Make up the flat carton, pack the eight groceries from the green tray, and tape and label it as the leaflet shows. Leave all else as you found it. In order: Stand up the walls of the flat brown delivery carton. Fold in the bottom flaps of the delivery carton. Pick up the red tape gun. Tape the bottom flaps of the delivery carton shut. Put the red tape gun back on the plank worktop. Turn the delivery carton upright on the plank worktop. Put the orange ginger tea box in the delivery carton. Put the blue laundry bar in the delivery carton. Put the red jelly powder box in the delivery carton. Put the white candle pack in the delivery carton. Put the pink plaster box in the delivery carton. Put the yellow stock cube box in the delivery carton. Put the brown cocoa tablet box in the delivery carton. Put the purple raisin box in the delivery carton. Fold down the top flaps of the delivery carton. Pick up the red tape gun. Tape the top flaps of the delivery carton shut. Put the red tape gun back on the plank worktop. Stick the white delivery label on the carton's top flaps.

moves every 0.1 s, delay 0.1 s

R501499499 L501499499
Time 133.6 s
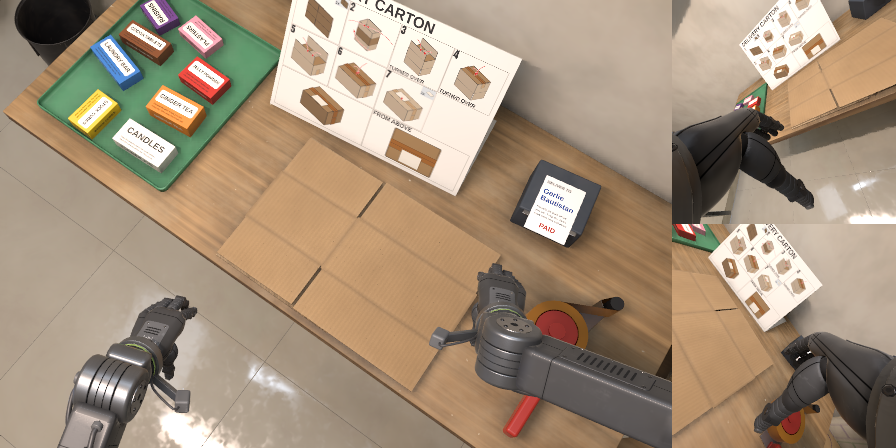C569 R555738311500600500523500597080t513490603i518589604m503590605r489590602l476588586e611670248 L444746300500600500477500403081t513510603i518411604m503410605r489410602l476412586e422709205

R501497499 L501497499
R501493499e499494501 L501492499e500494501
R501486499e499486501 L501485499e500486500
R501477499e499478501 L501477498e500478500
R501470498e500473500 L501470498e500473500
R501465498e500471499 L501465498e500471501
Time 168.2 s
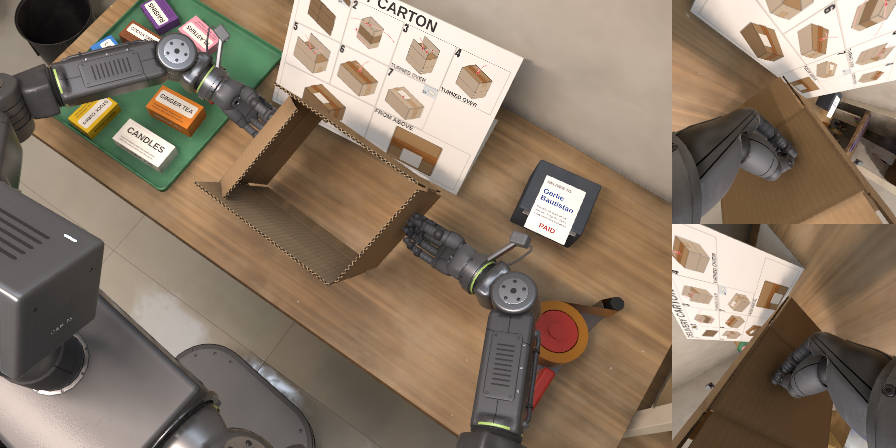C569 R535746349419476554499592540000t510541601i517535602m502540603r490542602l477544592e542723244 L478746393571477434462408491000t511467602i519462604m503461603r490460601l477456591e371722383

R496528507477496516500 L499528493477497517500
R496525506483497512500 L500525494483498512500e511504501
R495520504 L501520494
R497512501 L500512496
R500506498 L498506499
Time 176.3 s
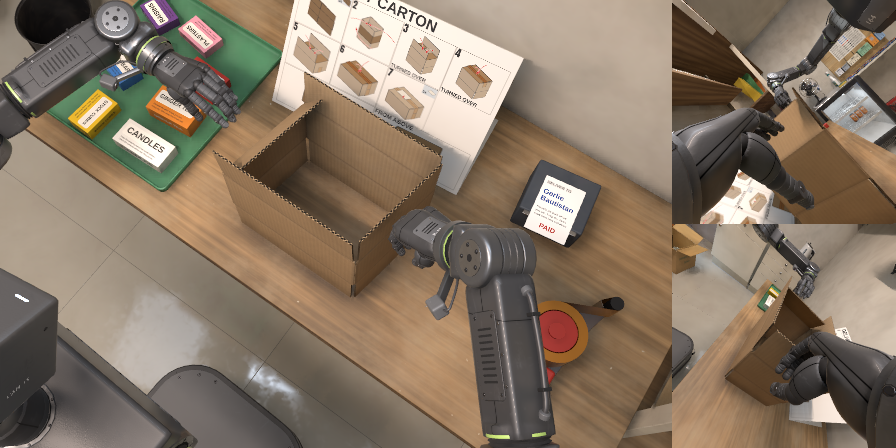C569 R529721326500600500432500574012t512527604i518552605m503552605r490552602l477554592e546689237 L452736389552575460440566546081t513511603i518413605m503410605r489410602l477415587e364721369

Lt500517489i500481489m500486491r500490494l498489492
Lt498516488i500483488m500485489r500483489l498483486
Lt501511491i500487490m500489492l498483485
Li500491492m500492494
Li500496496r500494495
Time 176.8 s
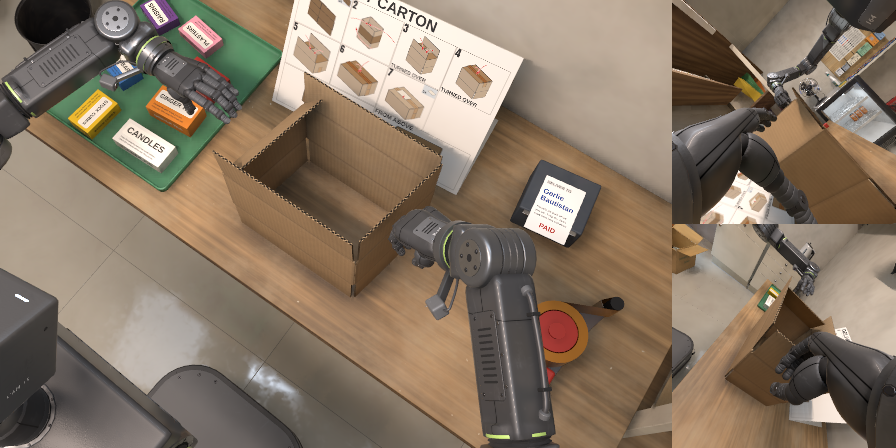C569 R529721326500600500432500574012t512527604i518552605m503552605r490552602l477554592e546689237 L452736389552575460440566546081t512530590i518392593m503393594r489393592l475398574e364721369

Li500499498l499498497
L506499492500499500500t499500500m500499499
L521499474500497500500l500499499
L536500459500496500500e502508497
L548499452t500500499e512510499
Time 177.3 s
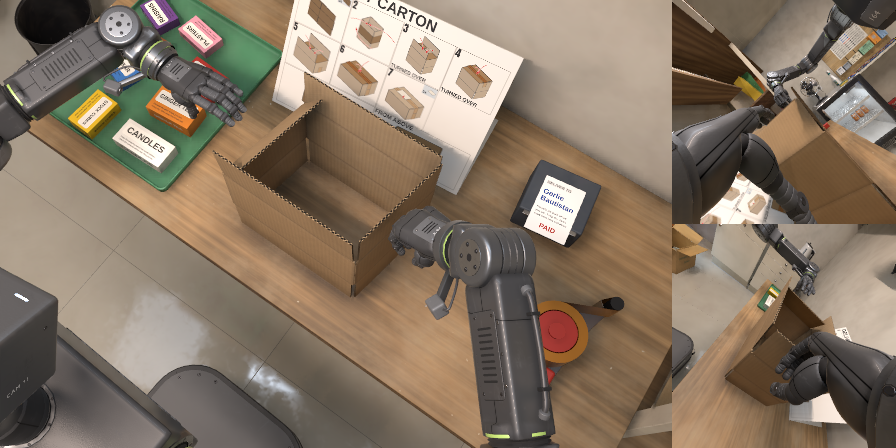C569 R529721326500600500432500574012t512527604i518552605m503552605r490552602l477554592e546689237 L455736386553576461439565545081t512531590i518390590m503389591r489389588l474394569e363722369

L551499455t501500499e521510501
L546498463e525509502
R497500501500499500500 L537499472e523507502
R491500506500497500500 L525499480
R485500511500496500500 L515499487
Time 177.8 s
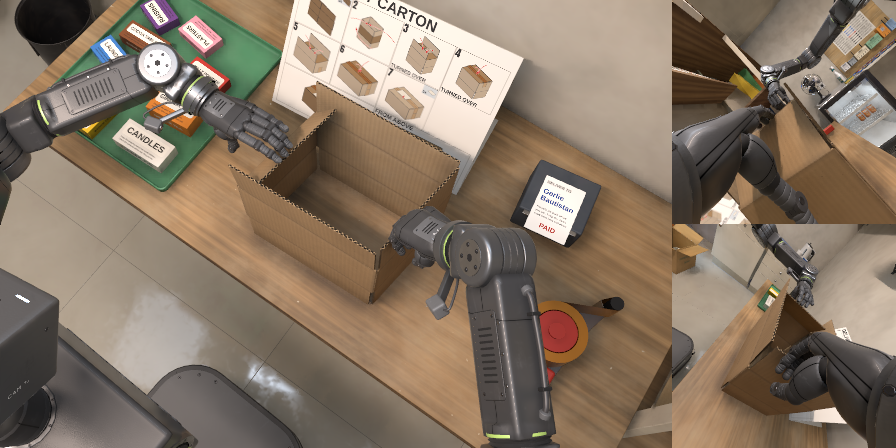C569 R528721326500600500432500573012t512527604i518552605m503551605r490552602l477554592e546689238 L473736371553576462438565544081t513531589i518390589m503389591r489389588l474394569e369725369

R481500514 L507499493
R478501515
R475503516
R472508518
R469514520
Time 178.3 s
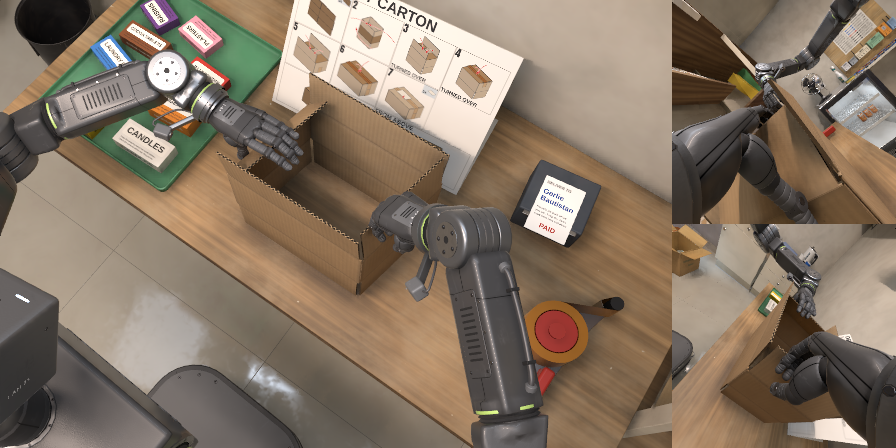C569 R521722332500600500430500571011t512527604i518552605m503550605r490552602l477554592e545689244 L476736368553576462438566544081t513531589i518390589m503389591r489389588l474394569e372726369

R468520522m501503501
R470525522
R474528521m501505501
R479530517m500506502e495511521 L500500499t499500501
R484532512m500507503e496510515 L503495500501500502500
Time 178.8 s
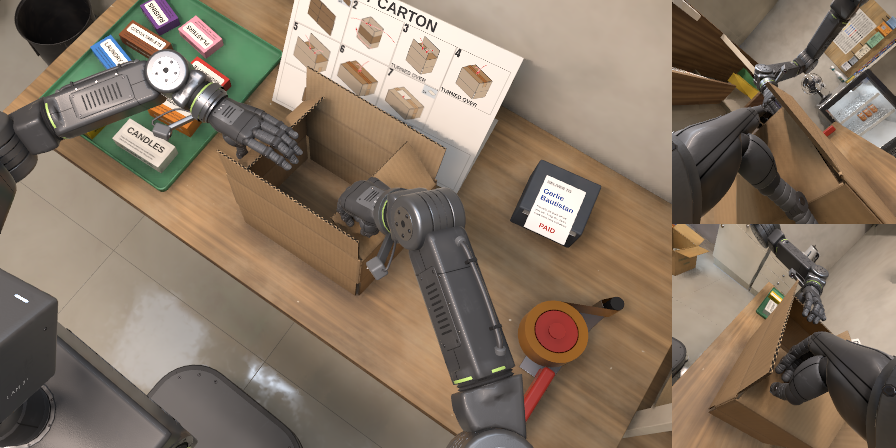C569 R510730341500600500430500571009t512527604i518551605m504547603r490552602l477554592e544693253 L475736369553576462438565544081t513531588i518390589m503389591r489389588l474394569e372726369

R488534507m500508503 L509484502505500507500
R493532504i500505502m500509503 L521474503509500513500
R497523502i500506503m499508503 L538472503512500516500
Ri500506502m499507503 L552476504513500518500
R500507499i500502500m499501500 L561486504513500519500
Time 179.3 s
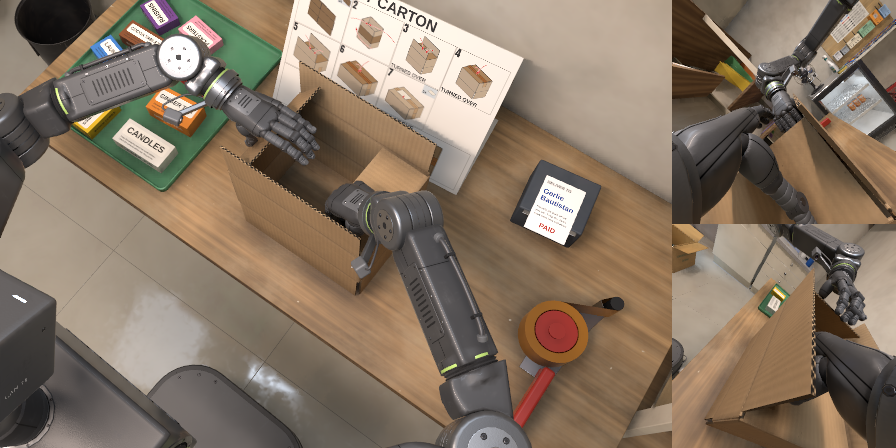C569 R506740344500600500430500571014t513527604i517552606m504556607r490552602l477554592e543696257 L483730370542585469431552550081t512531589i518390589m503389591r489389588l474394569e379720373

Ri500499499m500496498 L560497505513499519500
Rm500495498 L549508504513499517500t499500500
L536517501513499515500t498499500
Ri500499500 L522523499511500513500e533486494
L513526497510500512500t497499500
